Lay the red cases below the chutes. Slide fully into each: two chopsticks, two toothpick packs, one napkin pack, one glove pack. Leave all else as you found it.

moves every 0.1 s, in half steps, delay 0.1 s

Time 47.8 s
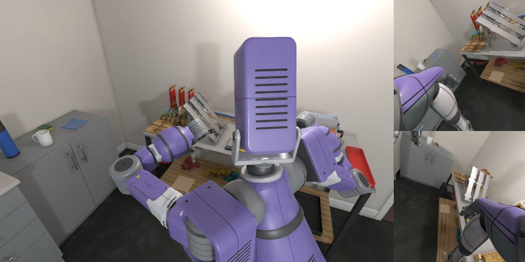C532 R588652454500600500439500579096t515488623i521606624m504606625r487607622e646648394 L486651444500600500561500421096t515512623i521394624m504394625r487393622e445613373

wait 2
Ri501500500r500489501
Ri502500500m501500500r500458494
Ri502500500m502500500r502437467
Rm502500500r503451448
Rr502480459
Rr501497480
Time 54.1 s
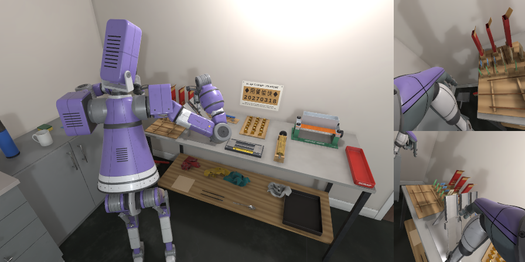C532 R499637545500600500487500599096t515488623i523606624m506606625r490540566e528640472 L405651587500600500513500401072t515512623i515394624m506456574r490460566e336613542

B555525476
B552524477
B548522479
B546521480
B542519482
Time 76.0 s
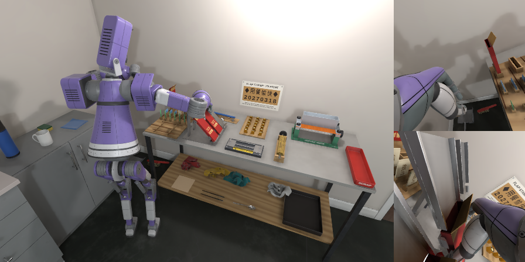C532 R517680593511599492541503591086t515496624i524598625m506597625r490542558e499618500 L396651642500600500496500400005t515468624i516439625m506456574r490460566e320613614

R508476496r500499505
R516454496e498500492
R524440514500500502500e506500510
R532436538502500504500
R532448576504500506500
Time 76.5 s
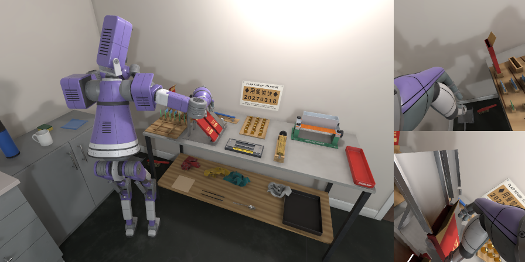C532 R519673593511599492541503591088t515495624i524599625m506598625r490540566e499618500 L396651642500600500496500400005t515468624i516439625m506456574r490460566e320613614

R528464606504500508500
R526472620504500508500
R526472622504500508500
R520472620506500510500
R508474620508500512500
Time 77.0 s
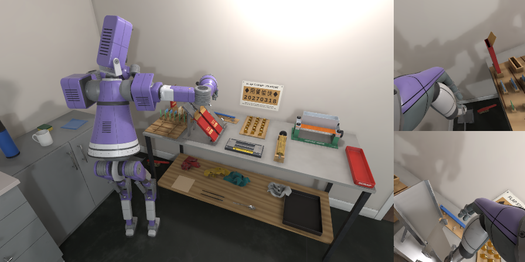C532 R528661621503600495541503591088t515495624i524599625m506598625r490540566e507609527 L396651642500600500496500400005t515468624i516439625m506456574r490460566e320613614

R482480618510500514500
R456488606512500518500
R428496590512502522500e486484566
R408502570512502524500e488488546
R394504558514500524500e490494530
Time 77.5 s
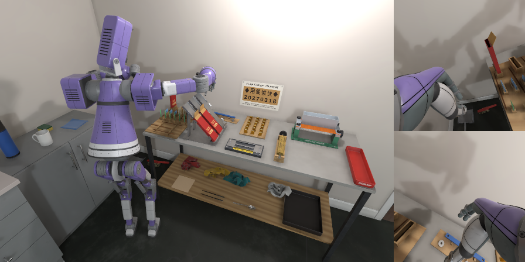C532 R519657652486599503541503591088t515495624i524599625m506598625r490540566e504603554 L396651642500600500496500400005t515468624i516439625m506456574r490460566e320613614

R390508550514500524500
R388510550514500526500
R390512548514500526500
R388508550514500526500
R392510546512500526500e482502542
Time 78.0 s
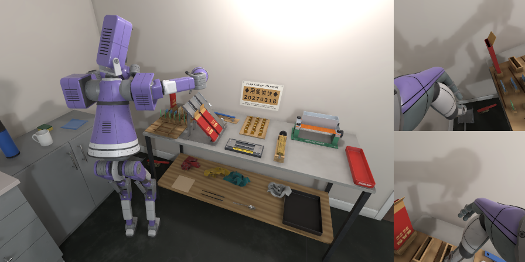C532 R487658667463592516540501591088t515495624i524599625m506598625r490540566e501603563 L396651642500600500496500400005t515468624i516439625m506456574r490460566e320612614

R394510546512498524500e480504542
R402508544512500522500e478506544
R424508534510500518500e480504536
R448504522506500512500e486504522
R476502510504500506500
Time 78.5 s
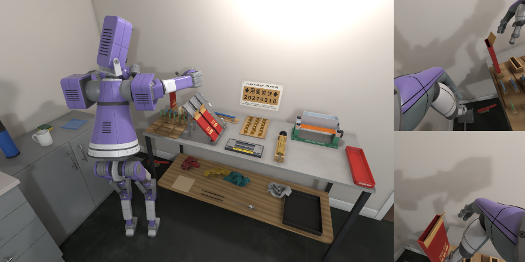C532 R460660679445580524540500592088t515495624i524599625m506598625r490540566e496605574 L396651642500600500496500400005t515468624i516439625m506456574r490460566e320613614

R494502502
hold
hold
hold
R488518506
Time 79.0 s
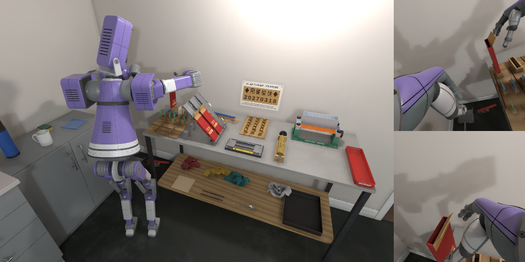C532 R456660680442578525540500592088t515495624i524599625m506598625r490540566e495605575 L396651642500600500496500400005t515468624i516439625m506456574r490460566e320613614

R474536512
R464548516
R462552518
R464548514
R474536510t500504500i500497500m500497500
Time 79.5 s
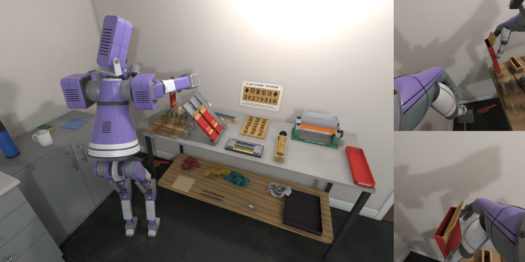C532 R448671683442578525540500592088t515495624i524599625m506598625r490540566e491609581 L396651642500600500496500400005t515468624i516439625m506456574r490460566e320613614

R484520506t500510500i500491500m500491500
Rt500506500i500490500m500490500
R500500502t500506500i500495500m500495500
Ri500500501m501500500
R500500500498500502500t500509501i500499500m500499500r500500499
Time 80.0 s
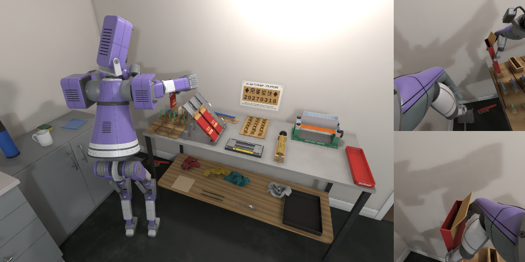C532 R445675684442578525540500592074t515501624i524590625m506591625r490540566e488613584 L396651642500600500496500400005t515468624i516439625m506456574r490460566e320613614

R500498500t500511501i500496500m500496500r500500497
R500480500500500500500
R500460500i499495500m500495500r500500497e506476496
R500442500r500500497e506466496
R504432496
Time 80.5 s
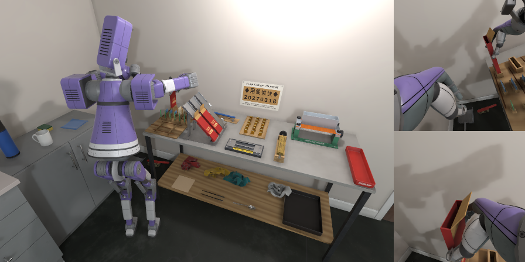C532 R445669685442578525540500592072t515504625i524591625m506591625r490540562e489610583 L396651642500600500496500400005t515468624i516439625m506456574r490460566e320613614

R522434488498500496500t501509500r500500497
R544444478496500492500
R572464466494500486500r500501497
R594484454492498482500
R604492450490498480500e530490448
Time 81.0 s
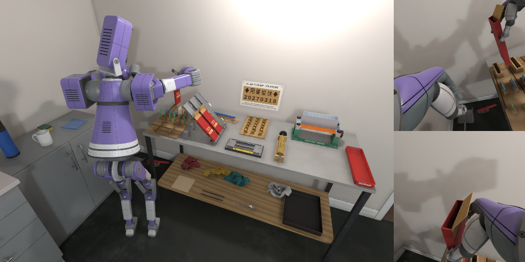C532 R455656680447582523540500592072t515504625i523591625m506591625r490541558e494603576 L396651642500600500496500400005t515468624i516439625m506456574r490460566e320613614

R604492450490500480500i500495501r500501499e526492450
R604494450490500478500e522494452
R604496450490500476500
R602498450488500476500r500501499
R604500448488500476500
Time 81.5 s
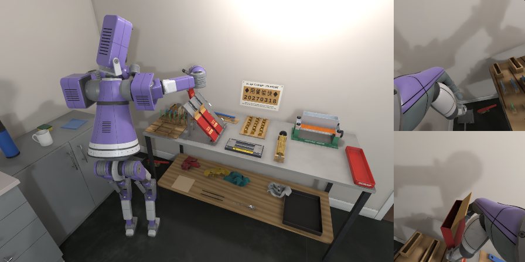C532 R487654665467593514540500592072t515504624i524591626m506591625r490542556e501601562 L396651642500600500496500400005t515468624i516439625m506456574r490460566e320612614

R602498448488500474500
R600500448488500474500
R600502442488500474500
R592508436490500476500
R580514426490500480500
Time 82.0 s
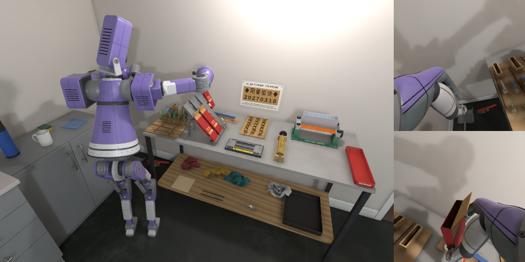C532 R517655649490599504540500592072t515504624i524591626m506591625r490543556e505603551 L396651642500600500496500400005t515468624i516439625m506456574r490460566e320612614

R566518418492500482500
R554522410494500484500
R542528404494500488500e500530418
R534528404494500490500e496534418
R528526412496500492500e492532426
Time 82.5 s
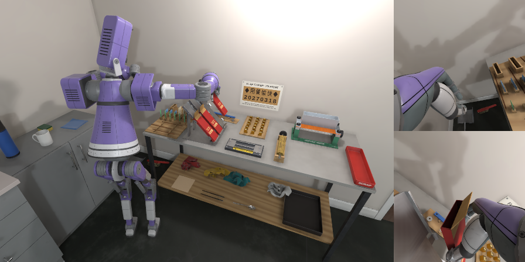C532 R533661625505600498540500592072t515504624i524591626m506591625r490543556e507608532 L396651642500600500496500400005t515468624i516439625m506456574r490460566e320613614

R522520432496500494500e492522444
R514516454
R506508476498500498500
hold
hold
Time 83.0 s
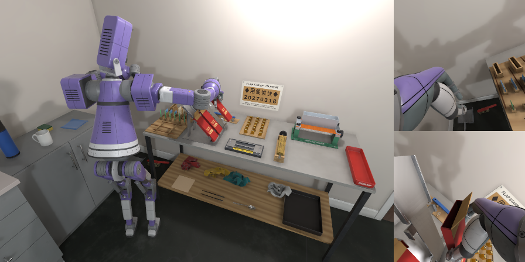C532 R538664611509599496540500592072t515504624i524591626m506591625r490543556e506614518 L396651642500600500496500400005t515468624i516439625m506456574r490460566e320613614

hold
R490518506
R480534510
R472546514502498498500
R468550516
R472546512
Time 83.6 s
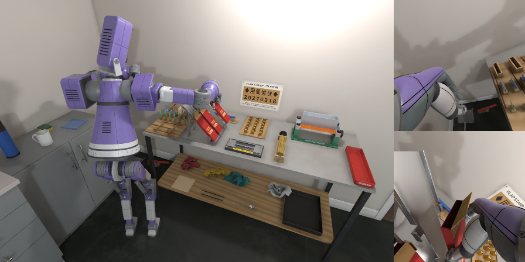C532 R534671613510599496539500592072t515504624i524591626m506591625r490543556e506613520 L396651642500600500496500400005t515468624i516439625m506456574r490460566e320613614

R478534510
R480524508
R482520506t500506500i500497500m499497500
R490514504t500502500i500499500m500499500
R498506502t500499500i500501500m500501500
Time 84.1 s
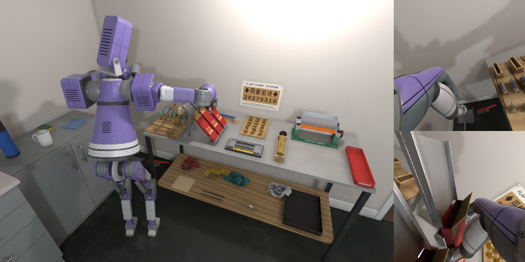C532 R528679616510599497539499592072t515504624i524591626m506591625r490543556e506612523 L396651642500600500496500400005t515468624i516439625m506456574r490460566e320613614

R500502500t500499500i500501500
Rt500499500i500502500m500502500
Rt500498500i500503500m500503500
Rt500493500i500506500m500506500r500499502
Rt500494500r500499505
Ri500502500r500497506
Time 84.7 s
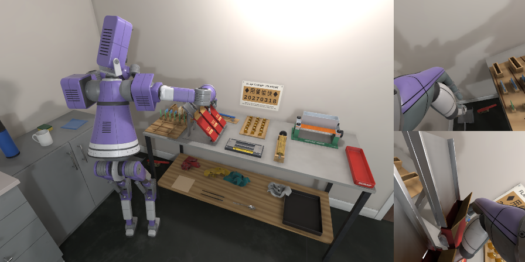C532 R527681616510599497539499592079t515501624i524594626m506594625r490543556e506612523 L396651642500600500496500400005t515468624i516439625m506456574r490460566e320613614

R502496500r500498506
R508478496r500499505
R516454488
R520438474502502502500r500500502e492514464
R522430456504506506500e488522450
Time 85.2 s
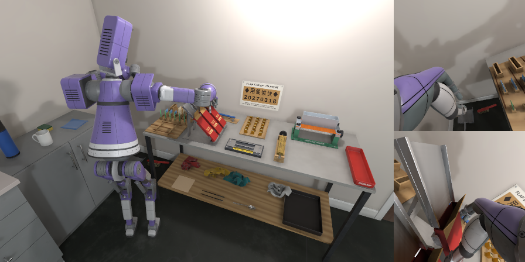C532 R529676615510599497539499592088t515495624i524598626m506598625r490540565e506612521 L396651642500600500496500400005t515468624i516439625m506456574r490460566e320613614

R518426428508512512500e478526426
R514430406510516516500e468530412
R512434396510518516500e462528414
R512436392510520518500e458526420
R510436390510520520500e458524432
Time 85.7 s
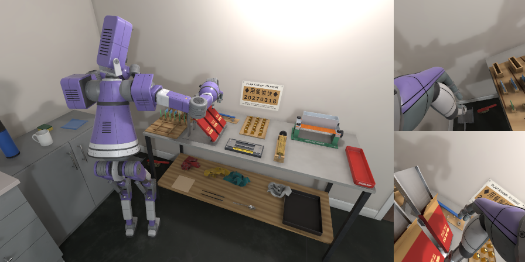C532 R533656595500600504550497587088t515495624i524598626m506598625r490540566e499620501 L396651642500600500496500400005t515468624i516439625m506456574r490460566e320613614

R510438392510520518500e460518442
R510440396510520518500e464512452
R510444406508516516500e470506462
R508456426506514514500
R504472452504510510500
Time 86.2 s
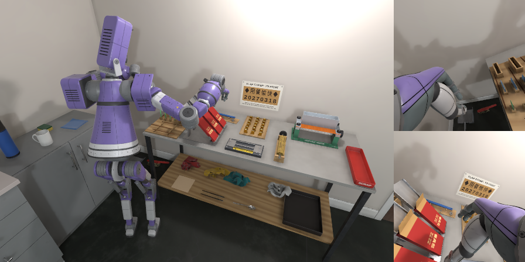C532 R535641569486598514564498577088t515495624i524598626m506598625r490540566e488625485 L396651642500600500496500400005t515468624i516439625m506456574r490460566e320613614

R502486476
hold
hold
hold
L500482500
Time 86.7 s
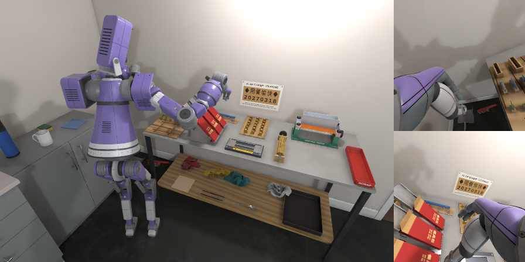C532 R536635560482597518568499573088t515495624i524598626m506598625r490540566e487624483 L396651642500600500496500400005t515468624i516439625m506456574r490460566e320613614

L500464500
L500450500
L500444500
L500448500
L502464498
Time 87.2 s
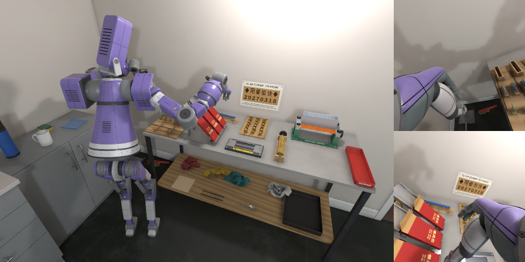C532 R536635560482597518568499573088t515495624i524598626m506598625r490540566e487624483 L396641642500600500496500400005t515468624i516439625m506456574r490460566e321608614

L500480500
hold
hold
hold
B500500498
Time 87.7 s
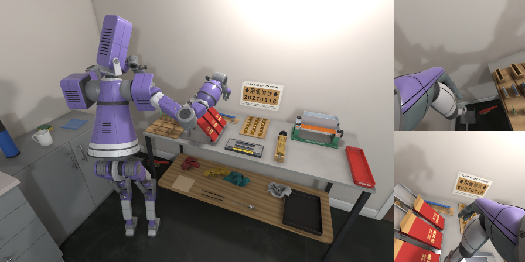C532 R536635560482597518568499573088t515495624i524598626m506598625r490540566e487624483 L396636642500600500496500400005t515468624i516439625m506456574r490460566e321605614

B500499491
B499498481
L502500498 B499497472
B498496462
B498495454
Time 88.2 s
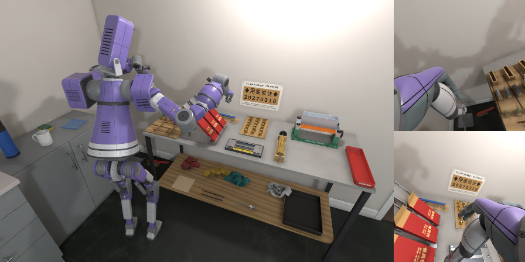C532 R539635549483597519573499568088t515495624i524598626m506598625r490540566e485624477 L405636640500600500489500401005t515468624i516439625m506456574r490460566e327605617

B498494446
B498494439
B497493432
B497492429
R500500498 B497492425
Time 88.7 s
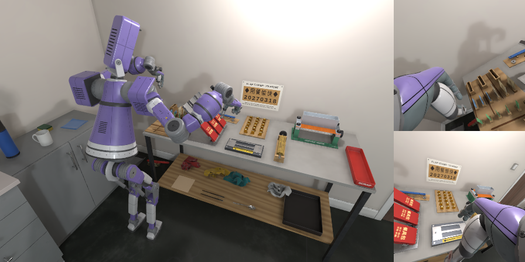C532 R545635515487597522585499552088t515495624i524598626m506598625r490540566e476624454 L431636632500600500470500405005t515468624i516439625m506456574r490460566e352605624

B496492422
B496492422
B496492421
B497492422
B497492423
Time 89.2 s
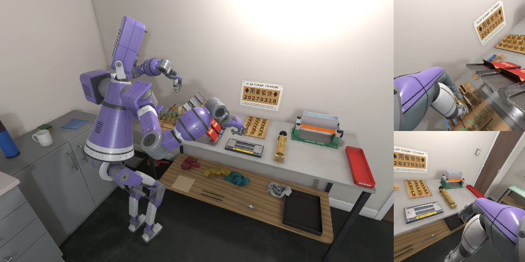C532 R538635460495597525598499522088t515495624i524598626m506598625r490540566e456624426 L468636606500600500441500420005t515468624i516439625m506456574r490460566e387605626

B497492427
B497493432
B497494437
B498495445
B498495454
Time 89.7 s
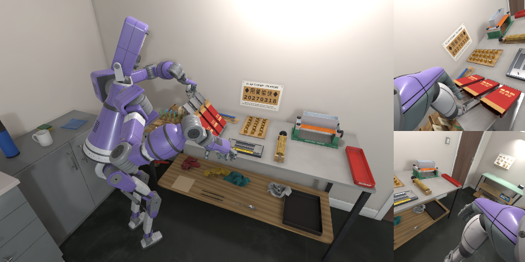C532 R520635418502597526600499496088t515495624i524598626m506598625r490540566e431624407 L491636578500600500422500438005t515468624i516439625m506456574r490460566e419605618

R500500502500500500500 B498496462
B499497469
B500498480
B500499489
hold
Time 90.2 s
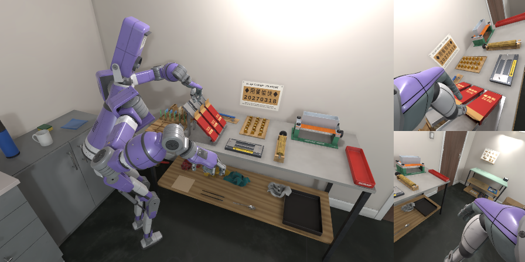C532 R509635402505597526599499484088t515495624i524598626m506598625r490540566e417624401 L498636564500600500415500447005t515468624i516439625m506456574r490460566e434605611

hold
hold
hold
hold
L482502516500504500500
L460506536500510500500
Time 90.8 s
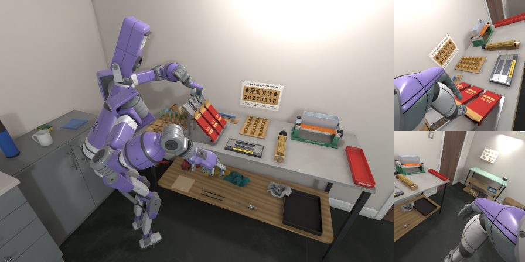C532 R508635402505597525599499484088t515495624i524598626m506598625r490540566e417624400 L499636564500600500415500448005t515468624i516439625m506456574r490460566e434605611

L436510556500514500500
L420512570500518500500
L412516580500522502500e380516578
L414522584500526502500e362514570
L430542588500536502500
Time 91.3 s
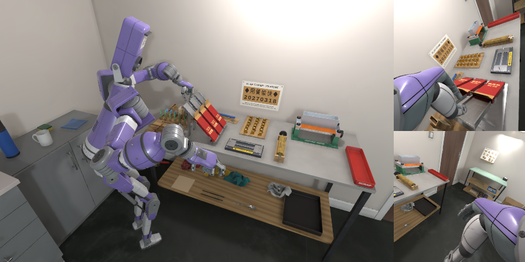C532 R508635402505597525599499484088t515495624i524598626m506598625r490540566e417624400 L484638577500600500409500459005t515468624i516439625m506456574r490460566e413609627

L454562590500544502500
L484578584500550502500
L506586578500552502500
L516594576500554502500
L518592570500552500500
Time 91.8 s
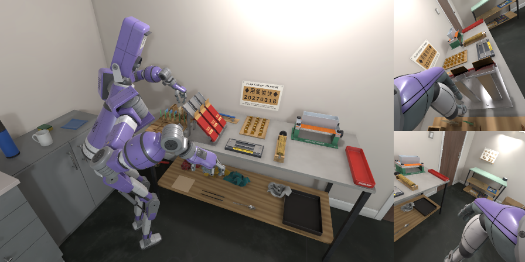C532 R508635402505597525599499484088t515495624i524598626m506598625r490540566e417624400 L471654600499600500400499497005t515468624i516439625m506456574r490460566e380617636

L516594562500546498500
L512592550500538498500e512526494
L506576528502524500500
L502556512502512500500
L500528502
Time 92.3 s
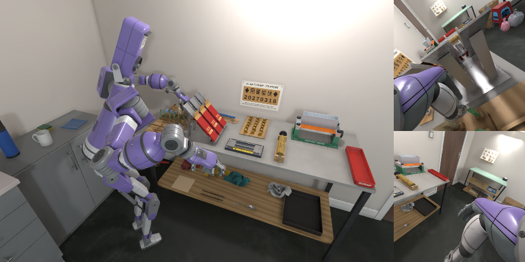C532 R508635402505597525599499484088t515495624i524598626m506598625r490540566e417624400 L474680617498600500408498539005t515468624i516439625m506456574r490460566e381624634

L500508500
hold
hold
L500514500
L500526500t500497500i500502500
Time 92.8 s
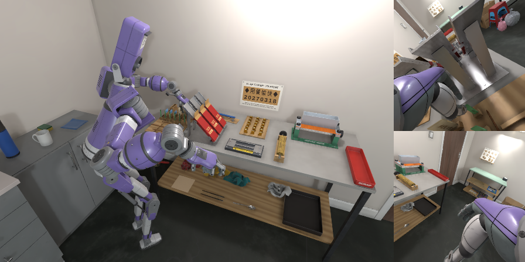C532 R508635402505597525599499484088t515495624i524598626m506598625r490540566e417624400 L474684617498600500409498540005t515468624i516439625m506456574r490460566e381626634

L500532500502498500500t500495500i500504500
L498528500i500504500
L498516500t500496500i500505500
Lt500496500i500505500
Lt500496500i500505500
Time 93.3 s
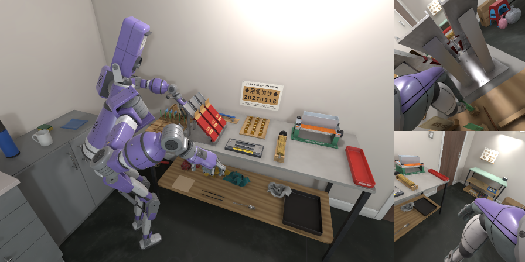C532 R508635402505597525599499484088t515495624i524598626m506598625r490540566e417624400 L474691618499600501408498539000t515462624i516444626m506456574r490460566e381629633

Lt500496500i501505500
L500498500t500499499i500503499
L500492500t501495498i501507497m500500498r500500498
L500464500t501492497i501506497m500500497r500500497
L500434500t501487497i501506498m500500497r500500497
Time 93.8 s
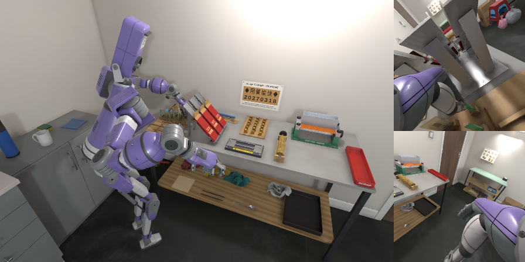C532 R508635402505597525599499484088t515495624i524598626m506598625r490540566e417624400 L474690617499600501408498540000t515462625i517449625m506456574r490460566e381628633

L498414496498500498500t501488497m500500497r500500497
L494406488498500498500m500500497r500500497
L488396474496500494500m500500497r500500497e478458510
L482388462494500488500
L478386454494500486500t502489497m500500497r500499498
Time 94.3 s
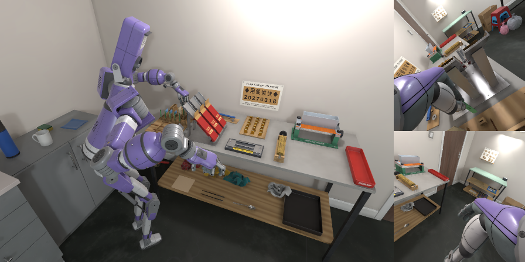C532 R508636402505597525599499484088t515495624i524598626m506598625r490540566e417624400 L473664613503600499408503539000t514462625i517449625m506456568r490460560e378620635

L478388452494500486500
L482390446490500482500
L486394438488500478500m500499498r500499499
L494412422486502470500
L504436412484502464500e486492500
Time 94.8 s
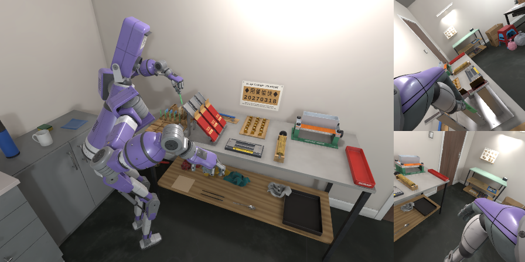C532 R508635402505597525599499484088t515495624i524598626m506598625r490540566e417624400 L468636600518598493410520538000t515461625i517449625m506456565r490458558e370612636

L518480422484500468500
L530520438488500476500
L536552460494502488500
L534566476
L528562488498500498500
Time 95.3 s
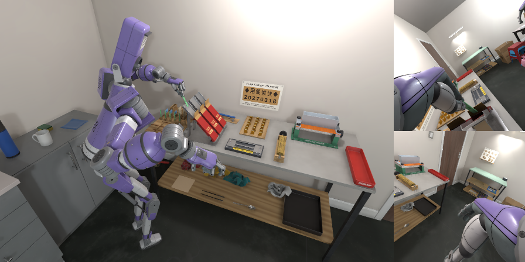C532 R508635402505597525599499484088t515495624i524598626m506598625r490540566e417624400 L476635580541589483418545536000t515461625i517449625m506455564r490458558e373616636

L522550492
L512526494
hold
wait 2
Lt501494498i500503499
Lt500501500i500499500
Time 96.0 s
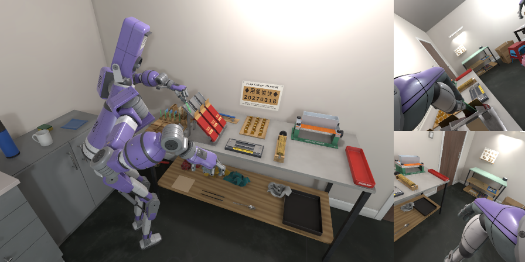C532 R508635402505597525599499484088t515495624i524598626m506598625r490540566e417624400 L480643579542589482418546535000t515461625i517449625m506455564r490458558e377622635

hold
Lt500501500i500498501
Lt500501500i499496501
Lt500502499i499495501
Lt501507499i498487500m500501504r500501503
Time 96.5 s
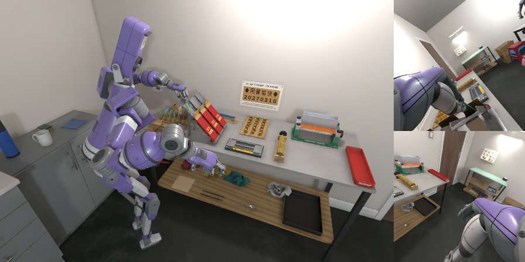C532 R508635402505597525599499484088t515495624i524598626m506598625r490540566e417624400 L480643579542589482418546535000t514464625i517448626m506455564r490458558e377622635

Li498486501m500501507r500501505
Lt500503500i499493499m500501507r500501506
Lt500499500i500499499m500500505r500501505
L494502510502500502500
L484502526502500506500t500498500m500500502
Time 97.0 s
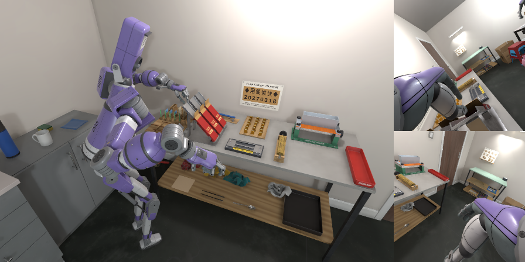C532 R508635402505597525599499484088t515495624i524598626m506598625r490540566e417624400 L479643579542589482418545536007t515469625i515438625m506456573r490460565e377622635

L472508546504500510500
L464516564508500514500
L462528578508500520500
L466544584510500524500
L474560580512500526500
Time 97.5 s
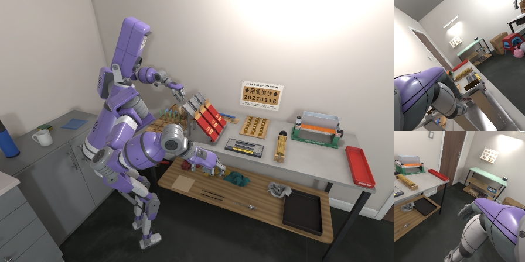C532 R508635402505597525599499484088t515495624i524598626m506598625r490540566e417624401 L470649595530595488413532538006t515468625i515438625m506456574r490460565e367617635

L482572578512500526500e498498500
L488578576512500526500
L490580574512500526500
L492582562510500524500
L494580550508498518500
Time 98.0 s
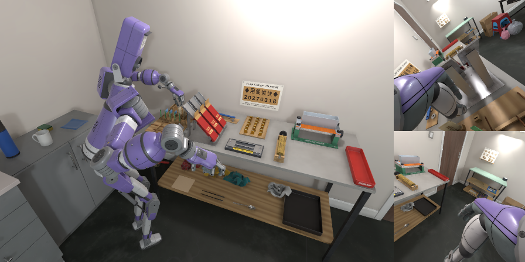C532 R508635402505597525599499484088t515495624i524598626m506598625r490540566e417624400 L465669616505600497408506540005t515468625i515438625m506456574r490460565e367618635

L496568530506498510500
L496552514504500504500
L498534504502500502500
hold
hold
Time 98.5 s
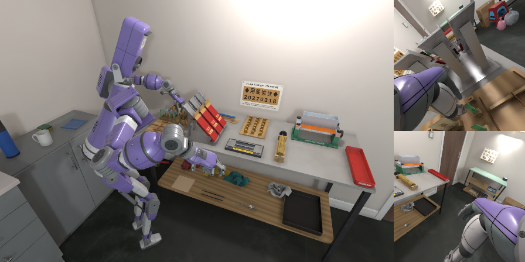C532 R508635402505597525599499484088t515495624i524598626m506598625r490540566e417624400 L464684622498600501408498539005t515468625i515438625m506456574r490460565e371623635

L500500500
hold
L500508500
L502522498
L502532498t500494500i500504500
L502532498
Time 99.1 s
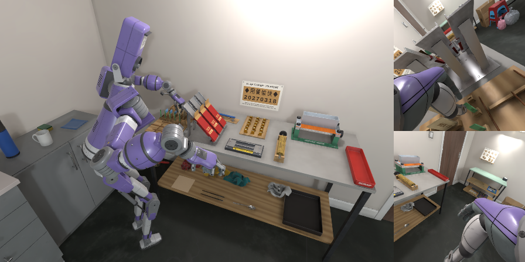C532 R508635402505597525599499484088t515495624i524598626m506598625r490540566e417624400 L464686622498600501408498539005t515468625i515438625m506456574r490460565e371624635

L500524500t500494500i500505500
Lt500494500i500505500
Lt500494500i500505500
Li501505500
L502498500500502500500t501496498i501503499
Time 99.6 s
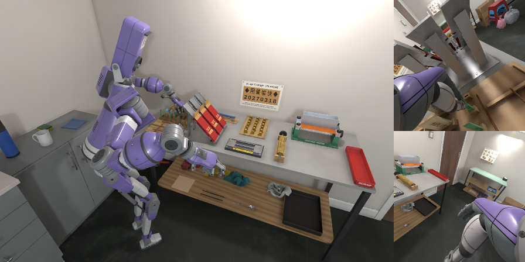C532 R508635402505597525599499484088t515495624i524598626m506598625r490540566e417624400 L464691622498600501408498539000t515460625i516445626m506456574r490460565e372626634

L502498500t501492497i501507497m500500497r500500498
L500480500r500500497
L500448498t500491497i501508497m500500497r500500497
L498426496m500500497r500500497e490468506
L496416492498500498500m500500497r500500497e488464506
